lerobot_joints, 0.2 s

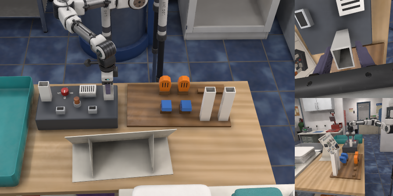R joints 73 95 -85 111 96 -93 -52, 683 -140 158, 0 -1 -100, -100 0 0, 48. Torso joints 684. Base. Camera 1937 -79 1541, -65 6 -76, 6 100 3
{"j1.pos": 73.2, "j2.pos": 94.9, "j3.pos": -84.9, "j4.pos": 110.9, "j5.pos": 96.0, "j6.pos": -93.0, "j7.pos": -51.7, "grip.pos": 44, "t1.pos": 684.5, "forward.pos": 0.0, "left.pos": 0.0, "turn_left.pos": 0.0}

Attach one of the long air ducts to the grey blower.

{"j1.pos": 73.0, "j2.pos": 96.2, "j3.pos": -82.4, "j4.pos": 110.3, "j5.pos": 98.1, "j6.pos": -94.9, "j7.pos": -51.9, "grip.pos": 44, "t1.pos": 684.5, "forward.pos": 0.0, "left.pos": 0.0, "turn_left.pos": 0.0}
